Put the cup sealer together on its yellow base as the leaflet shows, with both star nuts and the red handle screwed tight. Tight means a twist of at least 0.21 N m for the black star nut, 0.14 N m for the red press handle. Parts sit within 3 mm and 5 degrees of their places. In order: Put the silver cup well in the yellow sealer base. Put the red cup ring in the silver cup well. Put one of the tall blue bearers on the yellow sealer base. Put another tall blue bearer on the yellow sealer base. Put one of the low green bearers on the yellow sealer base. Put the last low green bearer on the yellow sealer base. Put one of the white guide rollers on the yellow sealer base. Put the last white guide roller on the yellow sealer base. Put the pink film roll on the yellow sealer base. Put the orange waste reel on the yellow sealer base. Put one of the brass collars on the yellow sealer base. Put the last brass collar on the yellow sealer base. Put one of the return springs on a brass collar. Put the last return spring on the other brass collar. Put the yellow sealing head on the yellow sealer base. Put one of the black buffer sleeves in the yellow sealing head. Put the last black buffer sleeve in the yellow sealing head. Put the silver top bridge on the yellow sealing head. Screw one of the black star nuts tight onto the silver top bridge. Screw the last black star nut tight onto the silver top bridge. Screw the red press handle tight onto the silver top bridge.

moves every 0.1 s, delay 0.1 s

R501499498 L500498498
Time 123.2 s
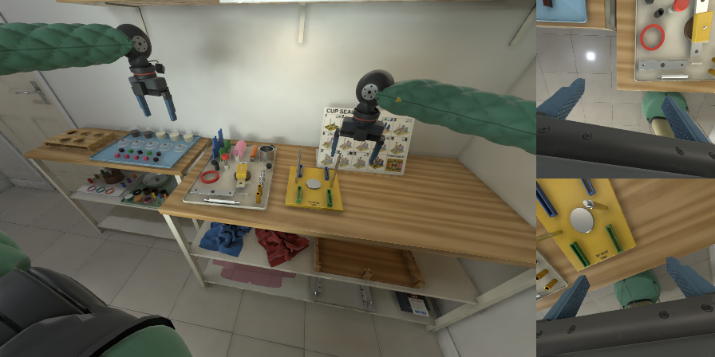C539 R566588381500600500593500464110e657543293 L400565415500600500593500464110e327511309 E521539

L500498498 B500501500
R500499499 B501504501
B502508502
B503513502
B503517503
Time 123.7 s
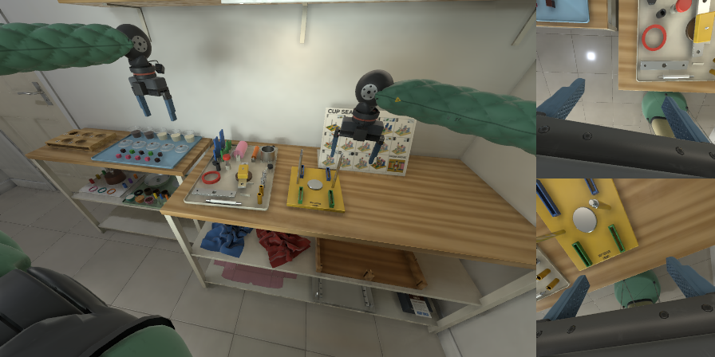C539 R565588381500600500593500464110e656543294 L399565415500600500593500464110e327512310 E521539

B504521504
B505525504
R501498498 B506529505
B506533506
B507537507
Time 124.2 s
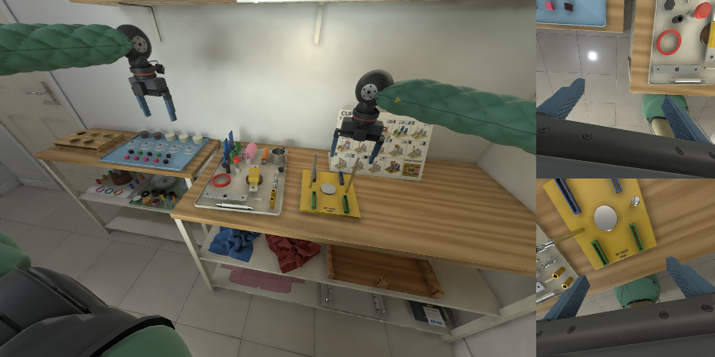C539 R565588381500600500593500464110e658543292 L399565415500600500593500464110e329512309 E521539

B508540507
B508542508
B509545508
B509548509
B510551509
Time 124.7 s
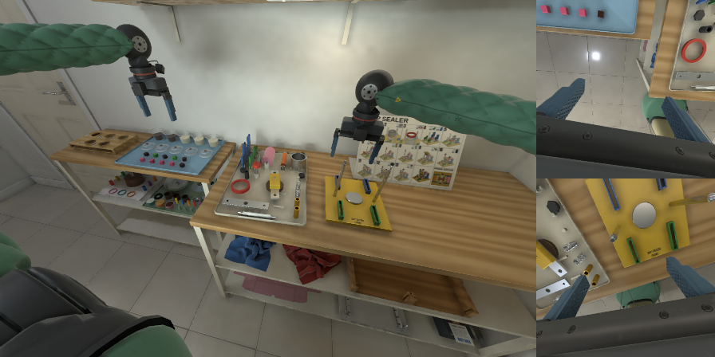C539 R566588381500600500593500464110e659543292 L399565415500600500593500464110e330512309 E521539

B510553510
B511555510
B511555510
B511556510
B511556510
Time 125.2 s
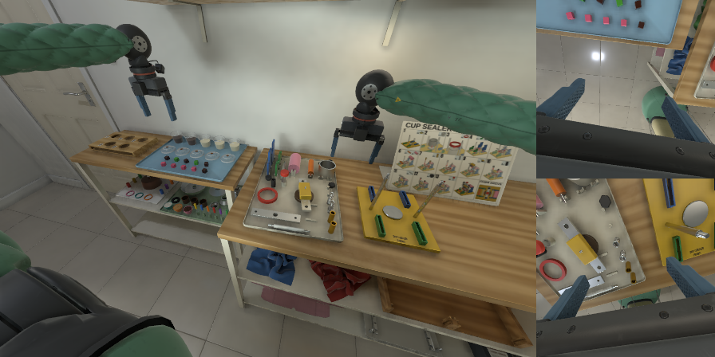C539 R566588381500600500593500464110e660543291 L399565415500600500593500464110e330511308 E521539

B511558511
B511558511
B511558510
B511556510
B511556510
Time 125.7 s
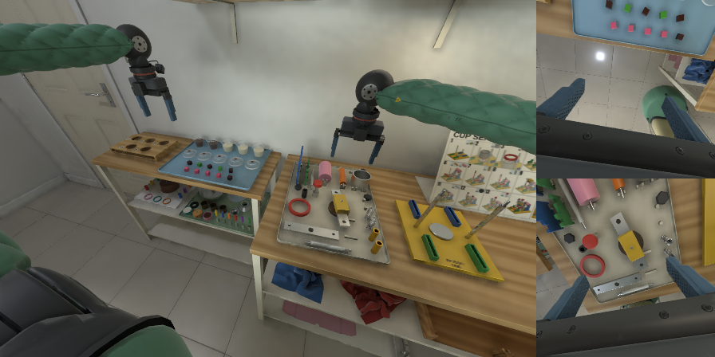C539 R566588381500600500593500464110e660543291 L399565415500600500593500464110e330512308 E521539

B510553510
B510552510
B510551509
B509548508
B509545508
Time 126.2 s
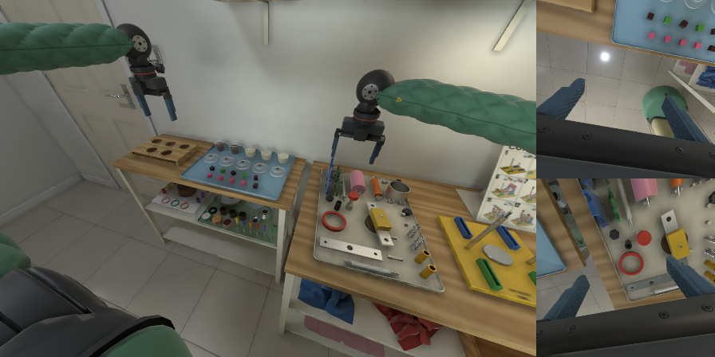C539 R566588381500600500593500464110e659543291 L400565415500600500593500464110e330511308 E521539

B508543508
B507540507
B507538507
B507533506
B506529506
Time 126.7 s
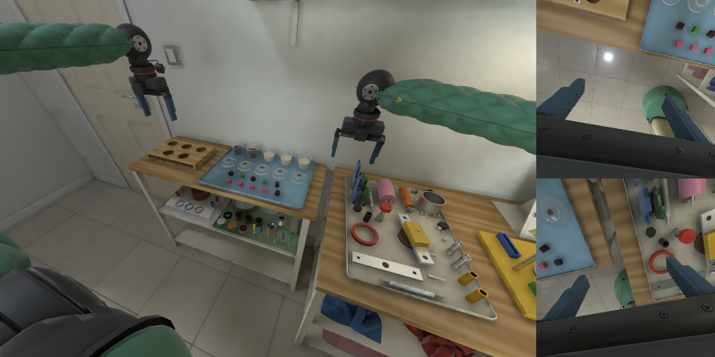C539 R566588381500600500593500464110e659543292 L400565414500600500593500464110e329511309 E521539

B505525505
B504520503
B504517503
B503513503
B502509502
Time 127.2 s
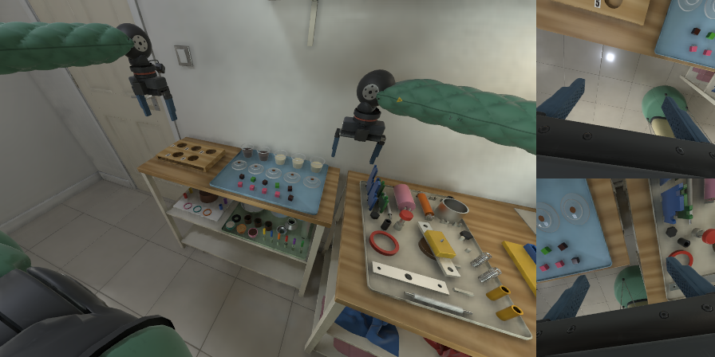C539 R566588381500600500593500464110e658543292 L400565414500600500593500464110e328511309 E521539

hold
hold
hold
hold
hold
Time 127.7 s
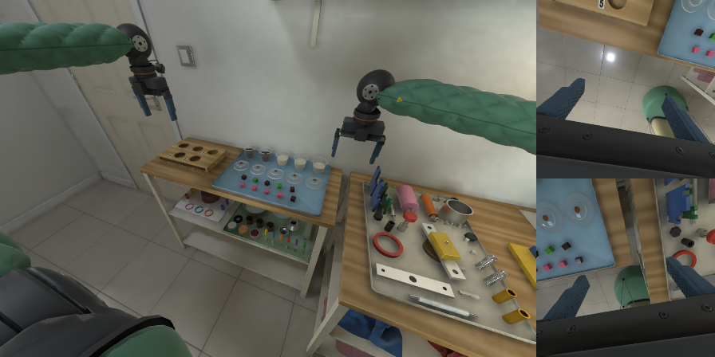C539 R566588381500600500593500464110e657543293 L400565414500600500593500463110e327511309 E521539

hold
hold
hold
hold
hold
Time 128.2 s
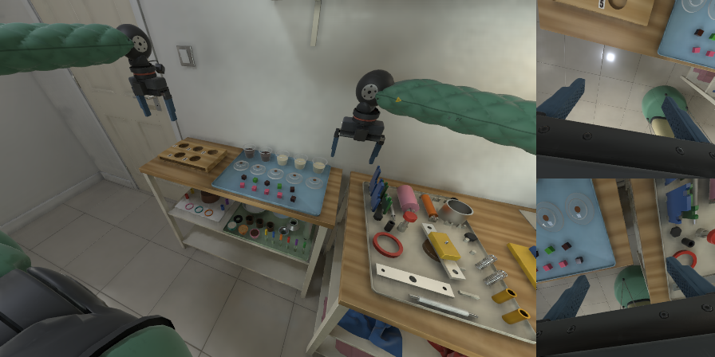C539 R566588381500600500593500464110e657543293 L400565415500600500593500464110e327511309 E521539

hold
R500499499 L500496498
Re497500505 L500493498e505490506
L500491498e505487506
R501499498e497498504 L500490498e505485506
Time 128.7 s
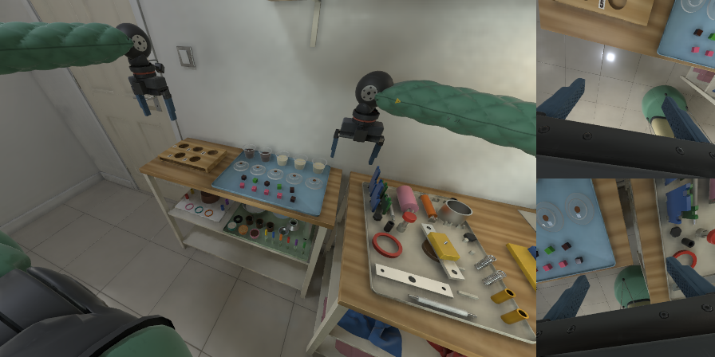C539 R566589381500600500593500464110e657544293 L399565415500600500593500464110e327512309 E521539

Re497498504 L501489498e505485506
Re497496505 L501486498e506483506
Re497496505 L500485498e505482506
Re497496505 L500483498e505480506
Re497494505 L500482498e505478506
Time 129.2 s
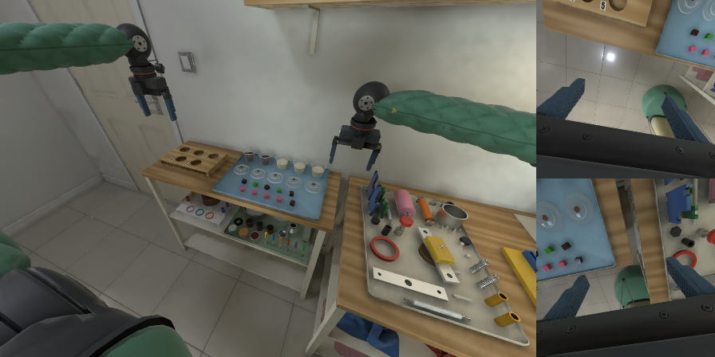C539 R566595381500600500593500464110e657547293 L399565415500600500593500464110e327512309 E521539

Re497494505 L500481498e505478506
Re497493505 L500479498e505476506
Re497493505 L501479498e506475506
Re497493505 L501478498e506474506
Re496493505 L500477498e506474506
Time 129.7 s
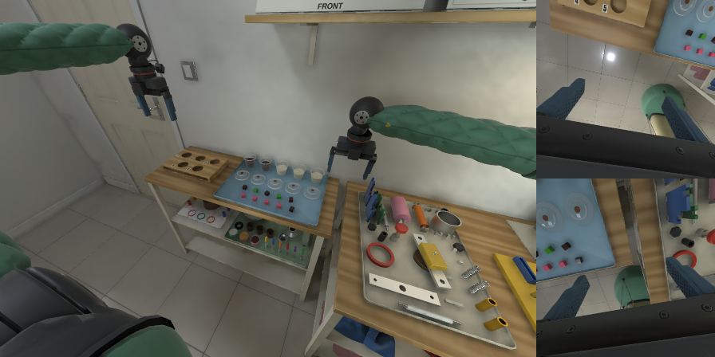C539 R566606381500600500593500464110e658552293 L400565415500600500593500464110e327511309 E521539

R500499499e496493505 L500475498e505474506
Re496492505 L500475498e505473506
Re496491504 L500475498e506471506
Re496492504 L500475498e506472506
Re496492504 L501475498e506473506
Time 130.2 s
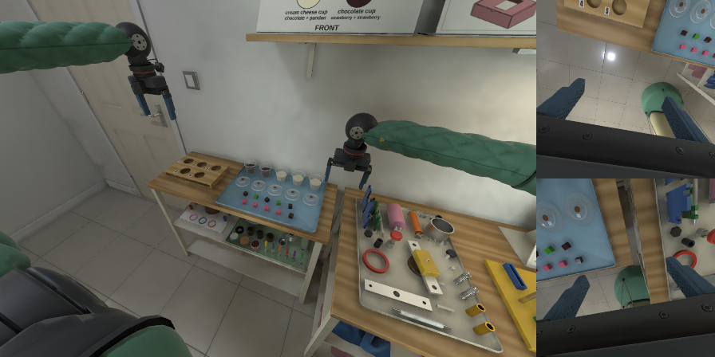C539 R566616381500600500593500464110e658557293 L399564414500600500593500464110e327512309 E521539

Re496492504 L501477498e506474507
Re496493504 L500478497e506474506
Re495493504 L500479497e505475506
Re495492504 L500477498e506473507
Re495491504 L500476498e506472507
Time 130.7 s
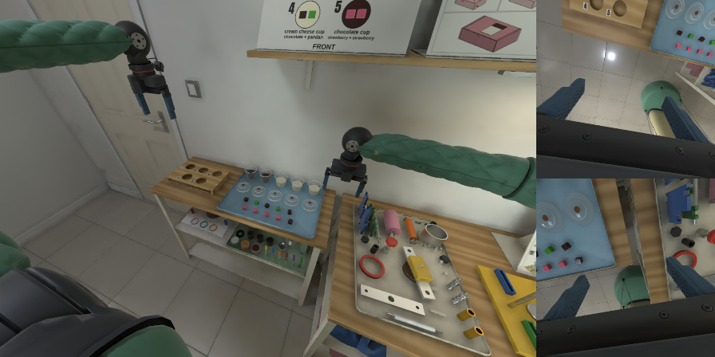C539 R566628381500600500593500464110e657563293 L399564414500600500593500464110e327511309 E521539

Re495492504 L500476498e506472507
Re495491504 L501477498e506472507
Re495491505 L501478498e506472507
Re494491505 L500478497e506473507
Re494492504 L500480497e505474507
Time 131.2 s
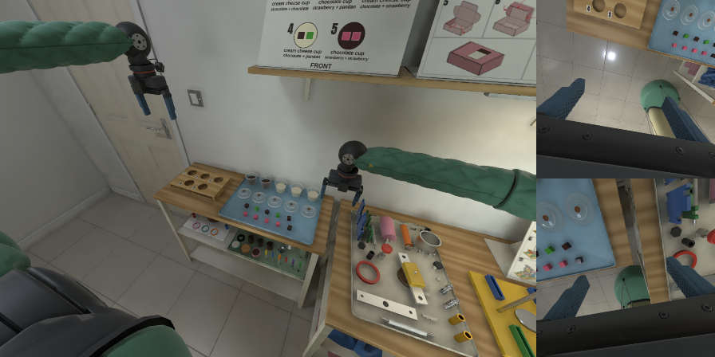C539 R566639380500600500593500464110e657568293 L400564414500600500593500464110e327512309 E521539

Re494492504 L500481498e505475507
Re494493504 L500483498e506477507
R501498498e495495504 L500484497e506479507
Re495496504 L501485497e506481507
L501486498e507482507
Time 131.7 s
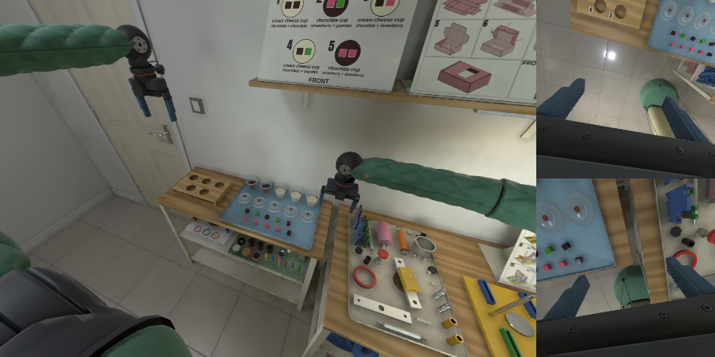C539 R566649380500600500593500464110e656573293 L399566414500600500593500464110e327513309 E521539

Re495498505 L500489498e507485507
Re495498505 L500490498e506486507
L500491497e506487507
L500494497e506489507
hold
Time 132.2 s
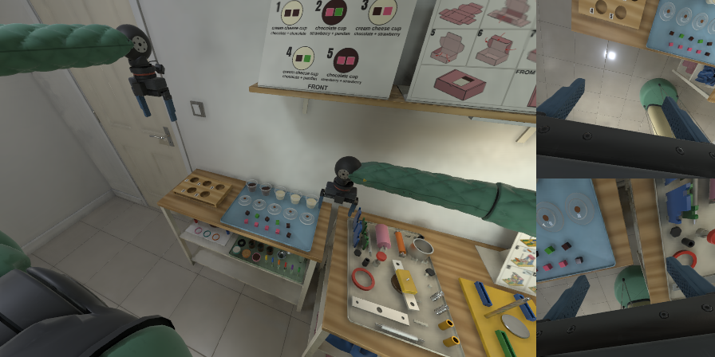C539 R566653380500600500593500464110e655575293 L399566414500600500593500464110e327512309 E521539

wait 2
E493501
E471504
E439509
E404513
E376517
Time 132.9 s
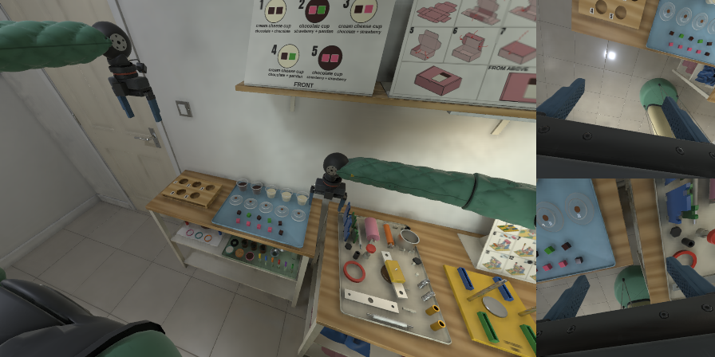C540 R551653386500600500596500473110e648574308 L382565404500600500596500473110e320512292 E516539

E360519
E360520
E371518
E396515
E432510
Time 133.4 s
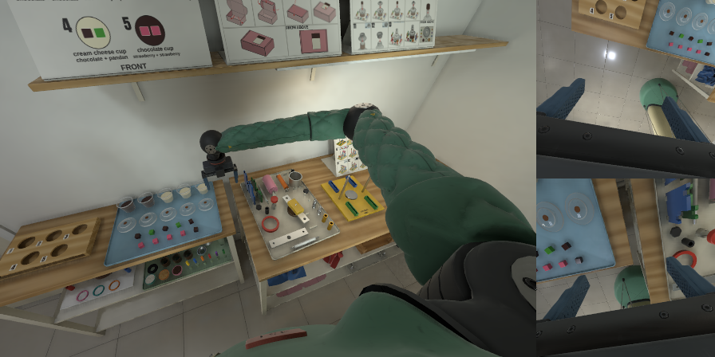C545 R436650386500600500591500540110e561572388 L295563292500600500592500540110e318509166 E476545

hold
hold
hold
hold
hold
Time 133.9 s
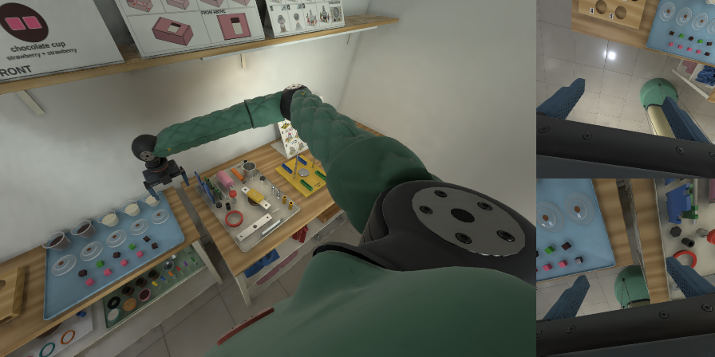C547 R401650368500600500579500561110e522572399 L285562244500600500580500561110e338509127 E462547

hold
R510503510500503500484
R520508522500506500500
R529512532500508500500
R532513537500509500500
R533514538500510501500
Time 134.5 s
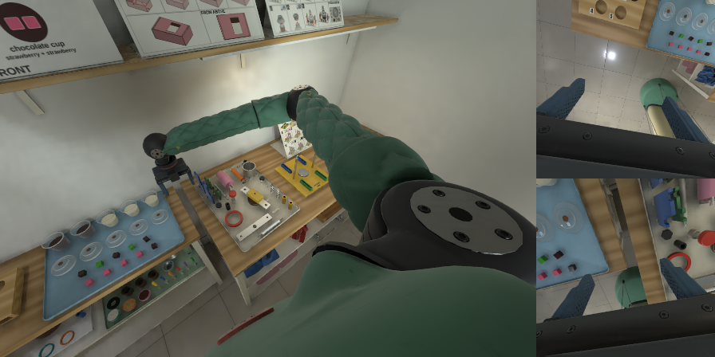C547 R408653376501600500584499555094e530573400 L285562244500600500580500561110e338509127 E462547

R533515538500510501500
R534515539500510500500
R532514538500509500500
R533515539501509500500
R533515538501510500500e519502499
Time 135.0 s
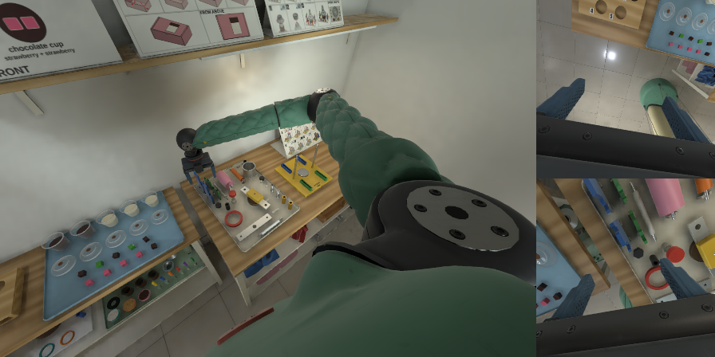C547 R426662398500600500593500538094e551576400 L285562243500600500580500561110e337509127 E462547

R534515538500510500500
R534515539500510500500
R535516539500510500500
R533514538500510500500
R534515539500510500500
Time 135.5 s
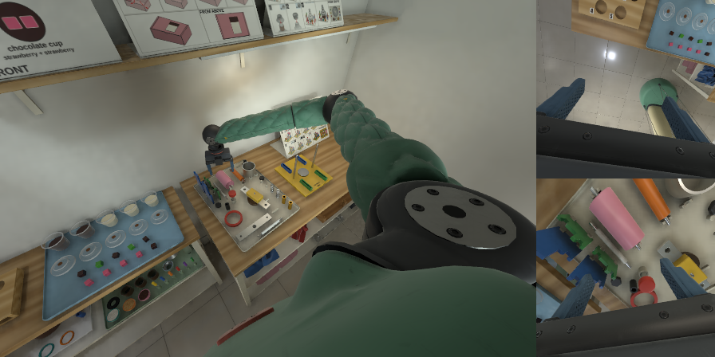C547 R443671419500600500598500520094e564577398 L285562243500600500580500560110e337509127 E462547

R532515537501509500500
R534515539501510500500
R533514538500510500500e505504498
R533515538500510500500
R530513535501509500500
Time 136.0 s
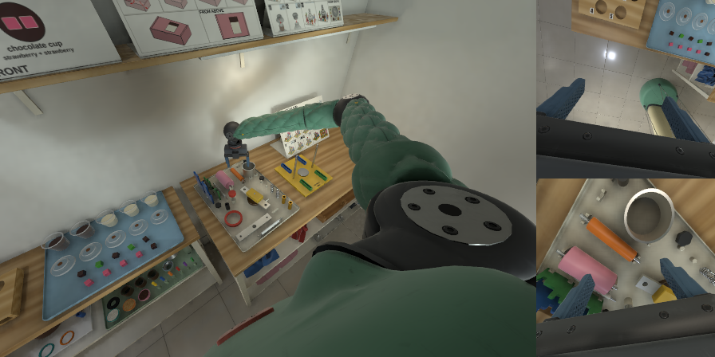C547 R460680440500600499600500502094e571579396 L284562243500600500580500561110e337509126 E462547

R525511528501507500500
R519507521501505501500
R510503510
R505501503500501500500
hold
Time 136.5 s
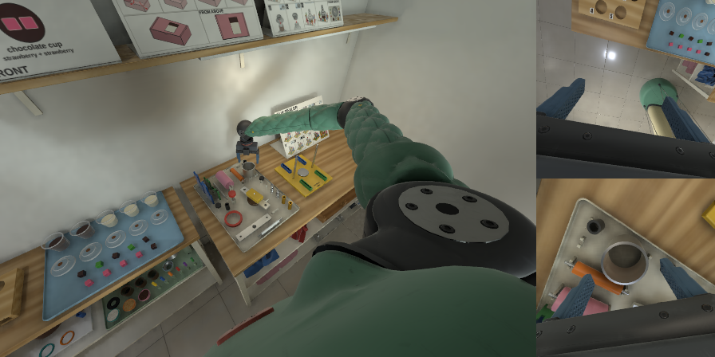C547 R469684451500600500600500492094e573580395 L284562243500600500580500561110e337509126 E462547

hold
hold
hold
R502498499
hold
hold
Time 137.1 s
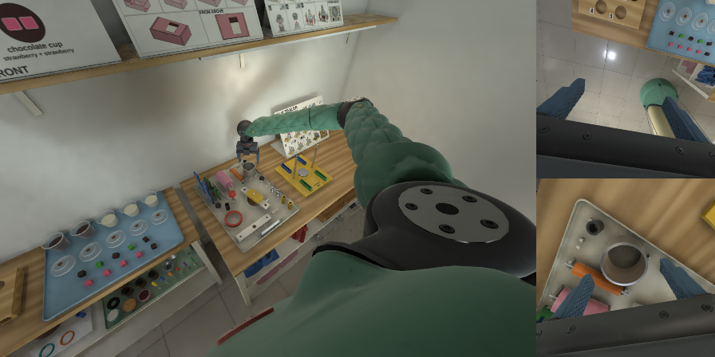C547 R469684451500600500600500492094e574580395 L284562243500600500580500561110e337509126 E462547

R501498500
hold
hold
R500509498
R499519497
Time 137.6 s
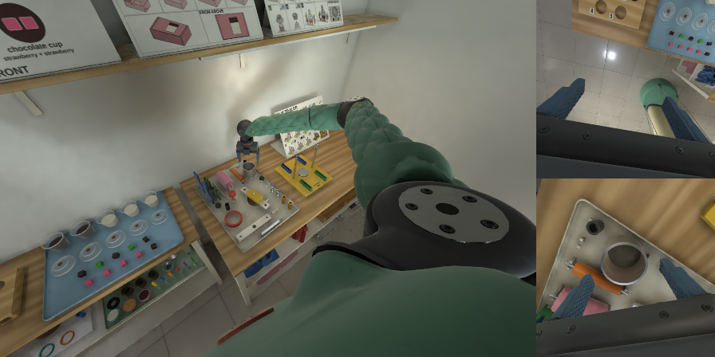C547 R469684451500600500600500492094e574580396 L284562243500600500580500561110e337509126 E462547

R500524498
R501523500
R501519499
R501513499
R501506500
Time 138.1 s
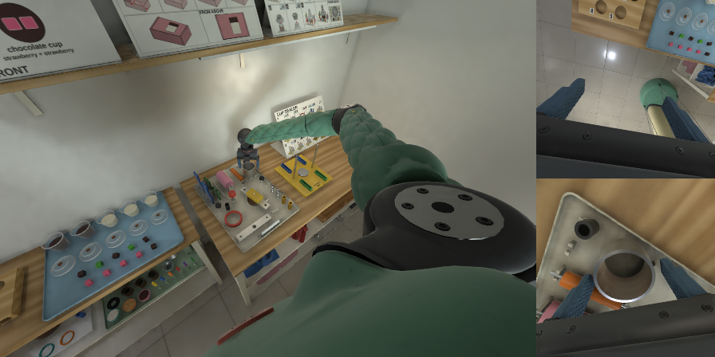C547 R469697450500600500600500492094e570586395 L284562243500600500580500561110e337509126 E462547

hold
hold
hold
R501499499500500500460
R501499499500500500460
R501499500500500500460
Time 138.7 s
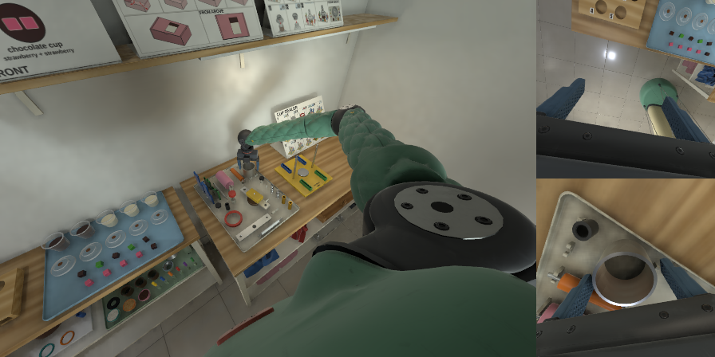C547 R469697450500600500600500492093e569587395 L284562243500600500580500561110e337509126 E462547

R502499500500500500490
R502499500500500500490
R502499500500500500490
R501491500
R502477500
R509466503
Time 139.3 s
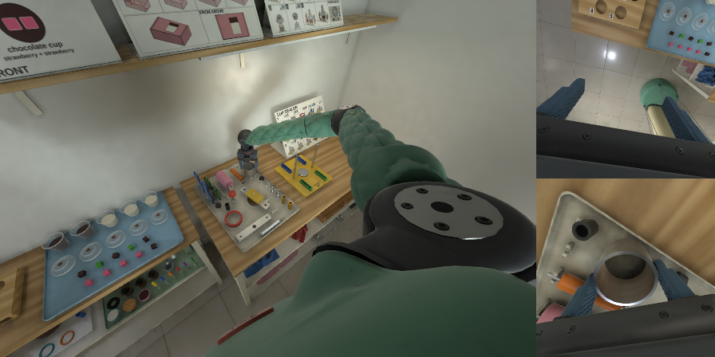C547 R469696450500600500600500492077e570586395 L284562243500600500580500561110e337509126 E462547

R522461508e515482501
R536470510500501500500e522484498
R550482511e528489495
R556495507500501500500
R560497505500502500500
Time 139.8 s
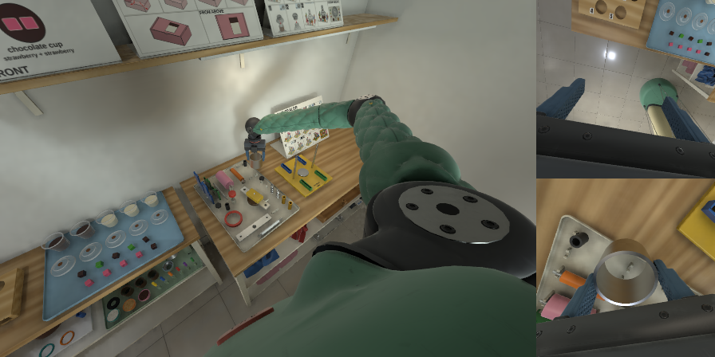C547 R485682454500600500600500491077e588577392 L285562243500600500580500561110e337509126 E462547

R559497501
R559497499499501500500
R557497497499501500500
R559496496500502500500
R558497493
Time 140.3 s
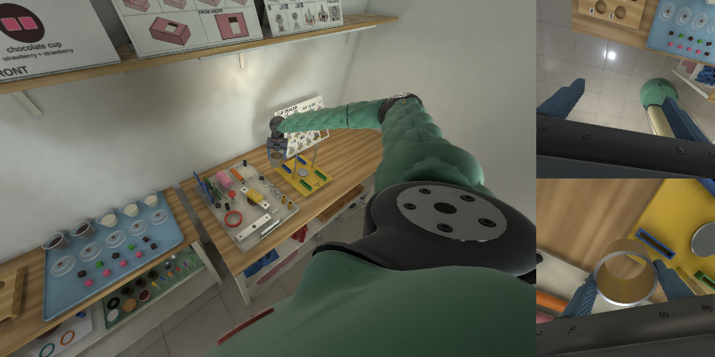C547 R515681454500600500599500488077e609572383 L284562243500600500580500561110e336509126 E462547

R558497492500501500500
R557498489500501500500
R553501487500501500500
R543507488
R529514491
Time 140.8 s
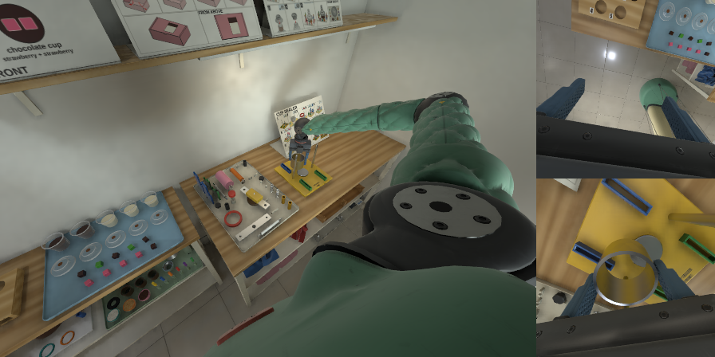C547 R544682449500600500599500486077e627567371 L284562244500600500580500561110e336509127 E462547

R514514495e497502502
R504506498e494500505
Re495501504
hold
L501497497
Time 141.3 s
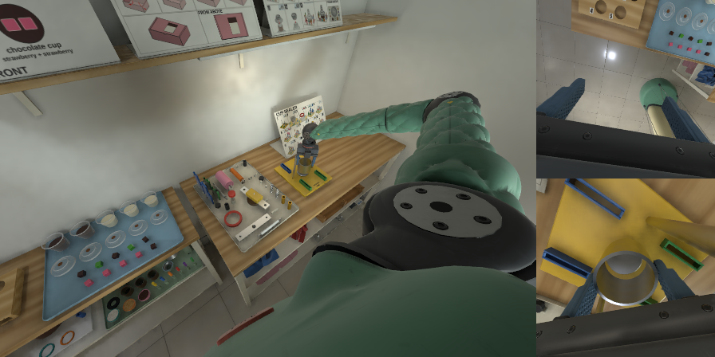C547 R550686448500600500599500486077e627566371 L284562244500600500580500561110e336508127 E462547

hold
hold
hold
R499499499
hold
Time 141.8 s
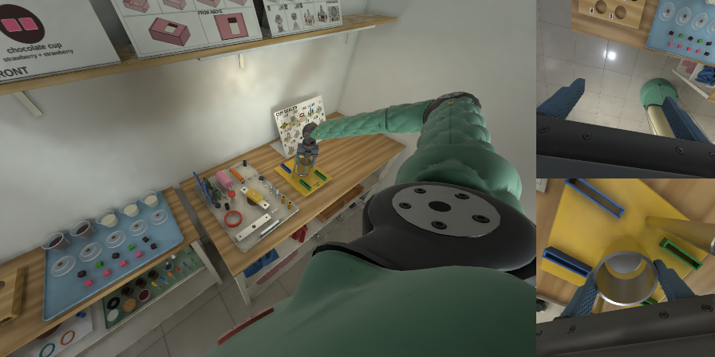C547 R550686448500600500599500486077e627567371 L284562244500600500580500561110e336508127 E462547

hold
R500497499
hold
R500499499
R500506498
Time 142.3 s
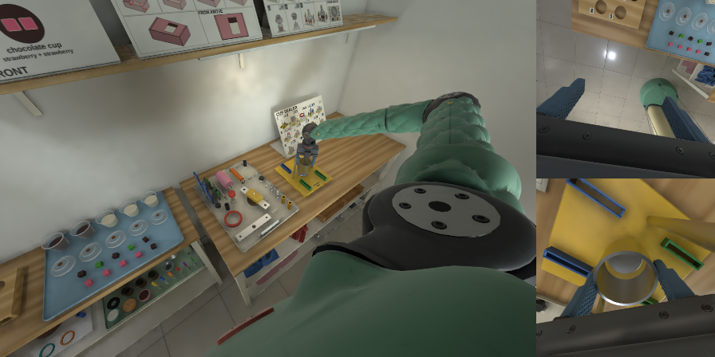C547 R549686448500600500599500486077e627567371 L284562244500600500580500561110e336509127 E462547

R499513498
R499517498
R500515499
R501507499
hold
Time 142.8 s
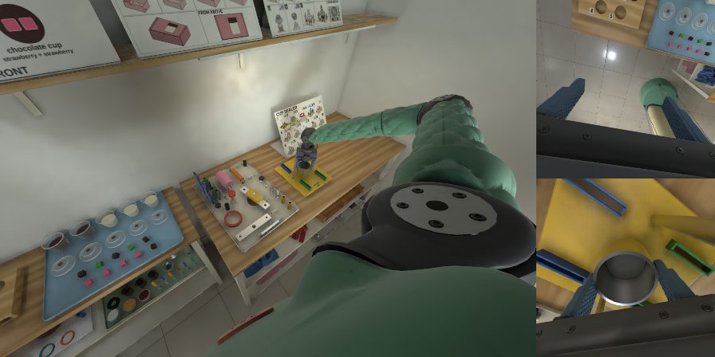C547 R549693447500600500599500487077e625569372 L284562244500600500580500561110e336508127 E462547

hold
hold
R500499499500500500527
hold
hold
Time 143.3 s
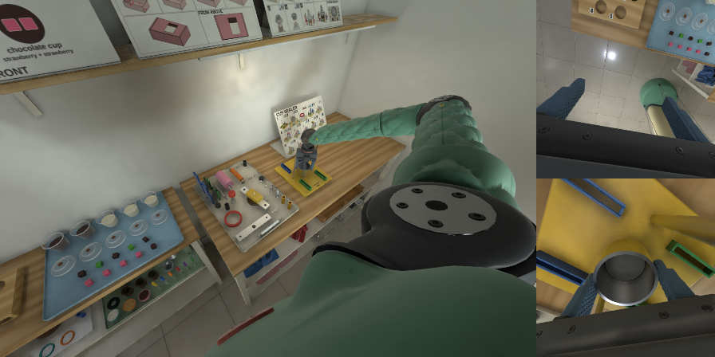C547 R549694447500600500599500486077e625569373 L284562244500600500580500561110e336509127 E462547

hold
hold
hold
R501496499
R501484499
R499470498
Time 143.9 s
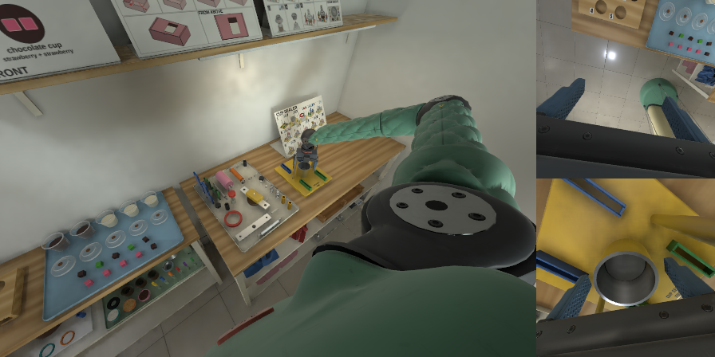C547 R549693447500600500599500487104e626569372 L284562244500600500580500561110e336509127 E462547

R493460493
R484457486
R473465477
R464477469500499500500
R457489465e488501510
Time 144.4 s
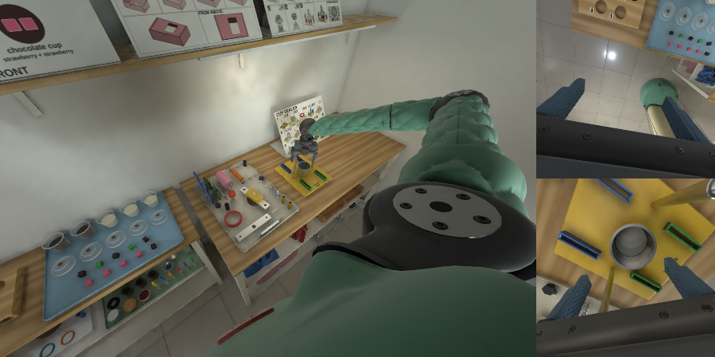C547 R541675441500600500599500487104e629564370 L284562244500600500580500561110e335509128 E462547

R456497464
R456502464
R458505463499499500500
R457505462
R456505462500499500500
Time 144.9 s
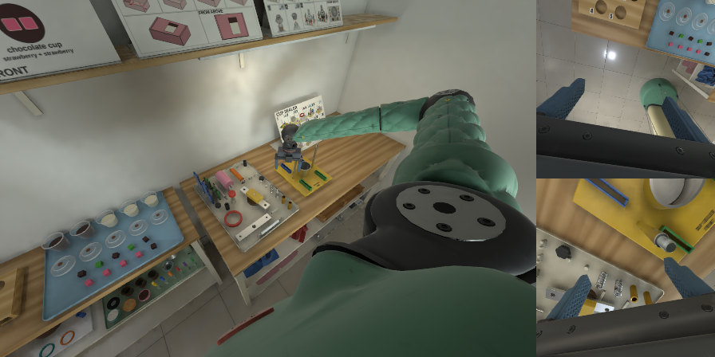C547 R518675422500600500599500488104e622568375 L284562244500600500580500561110e336508127 E462547

R457505464e471512518
R457506464500499501500e469512518
R455505462e465513519
R457506464500499500500
R457505463
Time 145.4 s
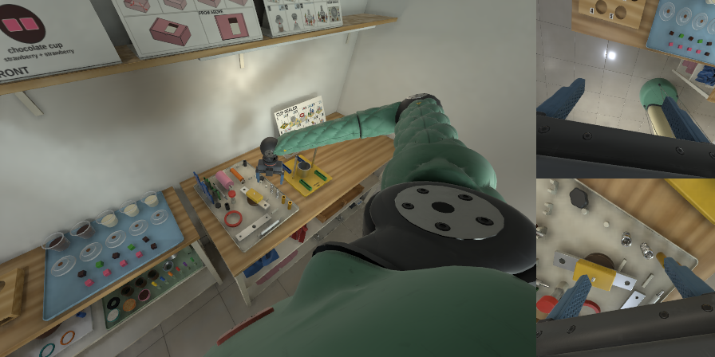C547 R497678404500600500599500489104e611572382 L284562244500600500580500561110e336509127 E462547

R457505463500499500500
R458506464
R458507464e455517515
R458509463500499501500
R458512465
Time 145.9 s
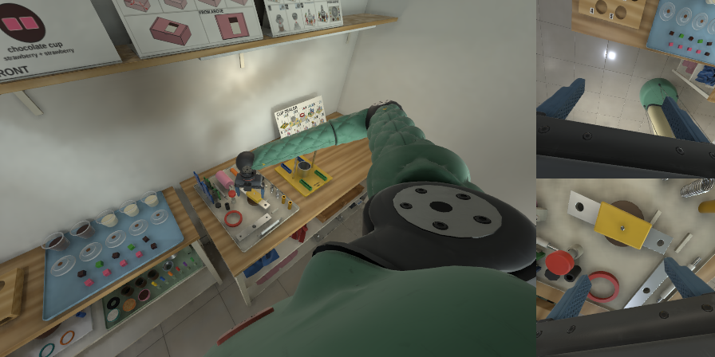C547 R473682385501600500600499490104e591581390 L284562244500600500580500561110e336509127 E462547

R462521468
R467526472500499500500
R479527480
R490523490
R499514497
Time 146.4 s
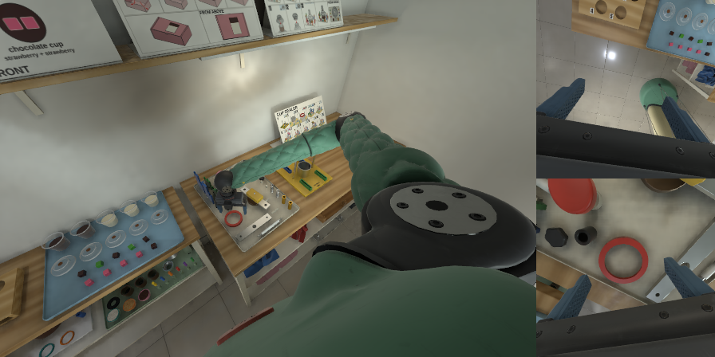C547 R455693370501600500600499492104e571593393 L284562244500600500580500561110e337509127 E462547

R501504499
hold
hold
hold
hold
